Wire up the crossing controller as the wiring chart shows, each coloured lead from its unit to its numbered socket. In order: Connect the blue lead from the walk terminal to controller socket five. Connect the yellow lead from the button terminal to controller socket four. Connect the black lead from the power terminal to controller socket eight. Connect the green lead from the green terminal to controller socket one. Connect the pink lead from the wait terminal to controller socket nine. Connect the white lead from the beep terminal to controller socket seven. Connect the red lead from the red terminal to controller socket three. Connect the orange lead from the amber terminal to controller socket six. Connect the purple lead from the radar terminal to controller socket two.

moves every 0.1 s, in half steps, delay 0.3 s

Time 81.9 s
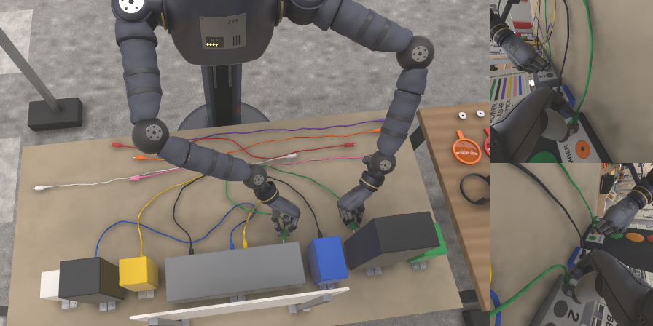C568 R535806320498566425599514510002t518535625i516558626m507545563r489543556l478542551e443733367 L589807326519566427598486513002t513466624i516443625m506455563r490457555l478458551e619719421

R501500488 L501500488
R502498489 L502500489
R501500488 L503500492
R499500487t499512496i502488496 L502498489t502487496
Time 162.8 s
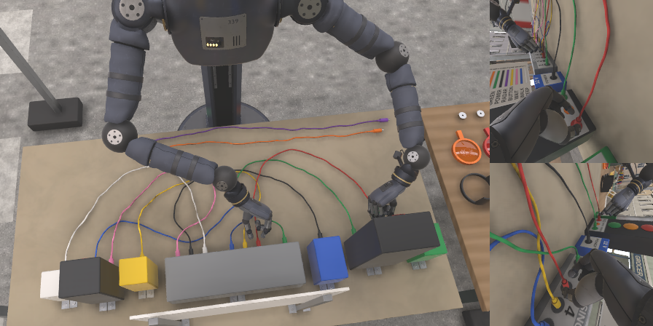C568 R513803319497567426599514509012t515528624i515566625m506544572r490540565l478540557e417750376 L612803330519567428598486513011t515472624i515435625m507457570r490459565l478461559e616745440

R423478561494532494500l501500501 L502478562488466504500
R418484561496528495500 L503480567487466506500m500500502
R417488560496528495500l501499501 L503484572487468506500
R416492557495528497500e444510547 L506488574486466503500
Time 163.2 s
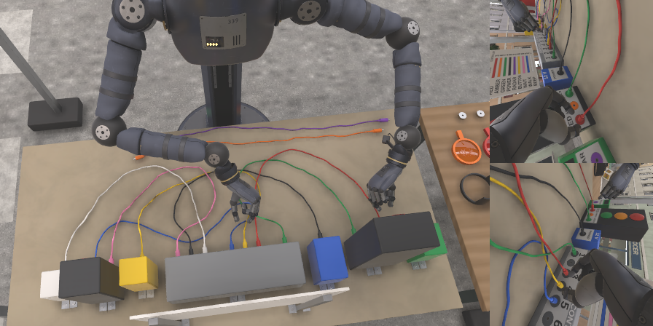C568 R501796330485565426599509488011t515528624i515566625m506544574r490540566l478540559e407757384 L613797340532564430593491535011t515472624i515435625m506457573r490460566l478461559e622734454

R416496554497526498500 L508494578489466502500
R413500550497526498500 L510496582491464503500
R409502545498528496500 L512496583491464503500e498446489
R406504540498530496500 L513500585493464503500e498466496
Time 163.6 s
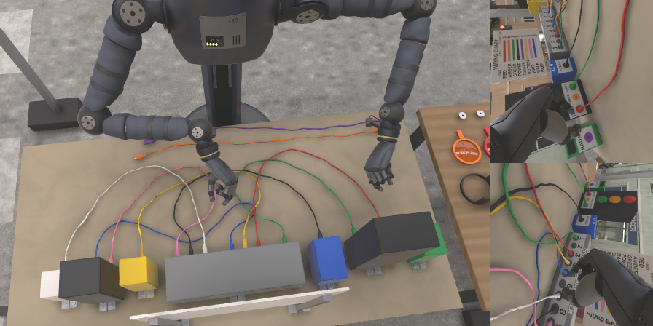C568 R482792344472564428594504467011t515528624i515566625m506544574r490540566l479539560e394761395 L614793356548558434581499558011t515472624i515435625m506457574r490460566l478461559e627713460

R404508532498530496500 L512502583496462502500
R402512521498532496500 L512508583498462503500
R401516508498534496500 L511510577499464504500
R402518502499536494500e460470531 L511512573501464506500
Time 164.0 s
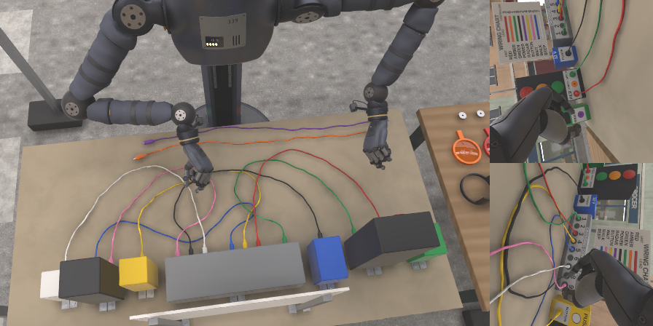C568 R465792353461564433587500450011t515528624i515566625m506544574r490540566l479539560e381759408 L616792372560556443566505575011t515472624i515435625m506457574r490460566l478461559e627698457

R407524503501536496500e467472524 L510516567503464507500
R416526511501534496500 L509518562504464508500
R432524541499530494500 L508520556503464509500
R448522574499524497500 L508522549503464509500
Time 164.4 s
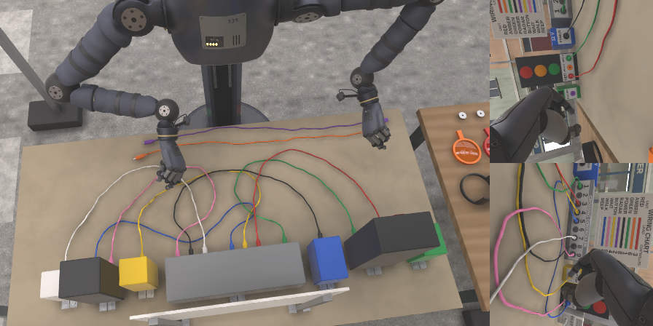C568 R440796357447565445569496428011t515528624i515566625m506544574r490540566l479539560e370753417 L620794393572559464539508592011t515472624i515435625m506457574r490460566l478461559e627697457

R461520587499518497500 L507526541502466508500
R468518587499516497500 L506526531500468507500
R476516575498516499500 L504524519499472504500
R483516561500514500500e498504521 L503522509499476502500
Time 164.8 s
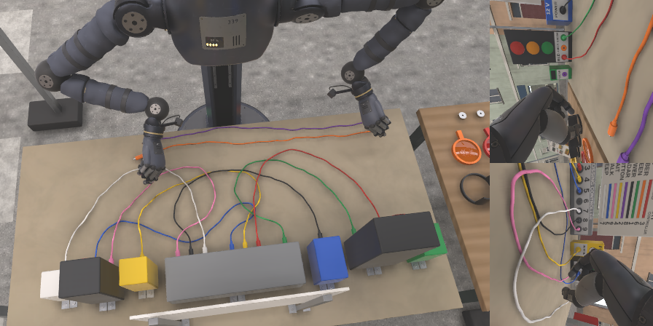C568 R425801364439567457552493415011t515528624i515566625m506544574r490540566l479539560e364749425 L621798405575564483515508599011t515472624i515435625m506457574r490460566l478461559e627701458

R490516544500510500500 L502518504499484502500
R494514527500506500500 L499514502499492502500
R496510514 L500508500
hold
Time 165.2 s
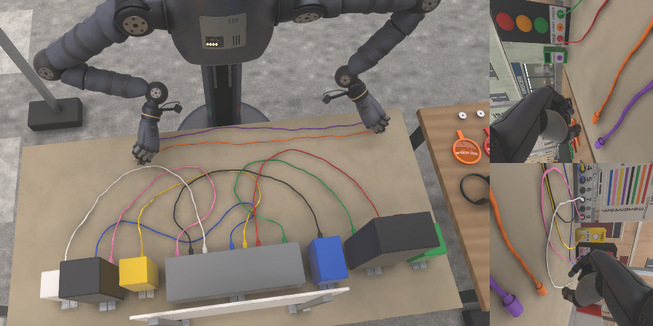C568 R418805384436568465541491409011t515528624i515566625m506544574r490540566l479539560e362749433 L623805412574568502490508599011t515472624i515435625m506457574r490460566l478461559e627709461

hold
L498500499
R500502500 L500502500
R502508504500496500500 L499510502500502500500
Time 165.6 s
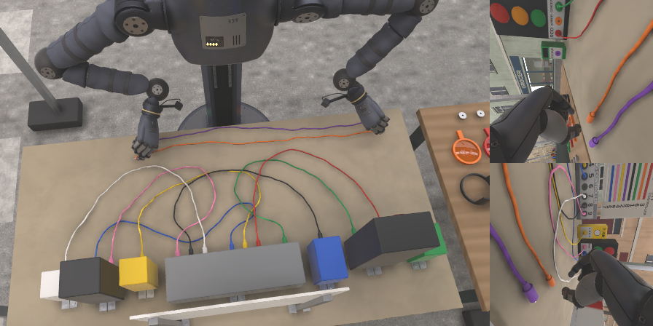C568 R417807388435568466538491408011t515528624i515566625m506544574r490540566l479539560e363749434 L623807413573568504486508599011t515472624i515435625m506457574r490460566l478461559e627712462

R503518507500494500500 L499518504500506500500
R502524508500492500500 L499524504500508500500
R503528507500492500500 L501530503500506500500
R501530503 L499530502500504500500
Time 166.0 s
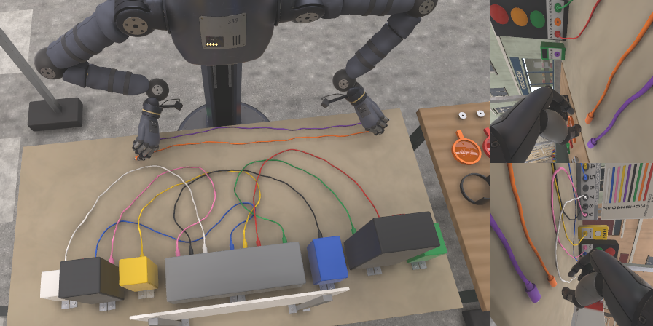C568 R417808388435568465540492409011t515528624i515566625m506544574r490540566l479539560e363749435 L622808413573568503488508599011t515472624i515435625m506457574r490460566l478461559e627713462

R502526501t500504500i500498500 L499526502t500496500i500503500
R502520501t500505500 L499520502t500495500i500504500
R500514500i500497500 L500514500t500495500
R499508502t501504500i500497500 Lt501495500i500504500
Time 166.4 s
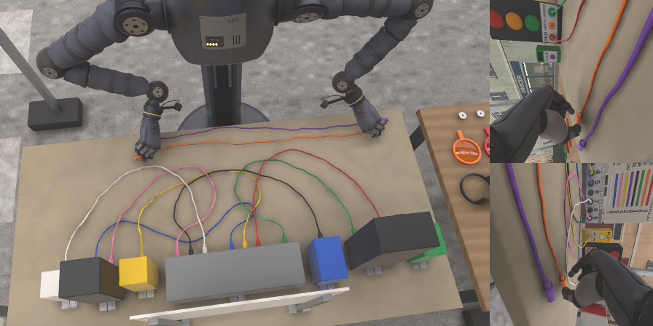C568 R417814389436568463544492410011t515528624i515566625m506544574r490540566l479539560e363750436 L623814413573568500492509599011t515472624i515435625m506457574r490460566l478461559e626718464

Rt502504500 Lt503495500i501504500
Ri500497501 Lt503495500i501504500
R499502497t503504500i500497500 Lt503498500i500501500
Rt503505500i500496500 Lt504490497i501509497m500500498r500500499l501500499
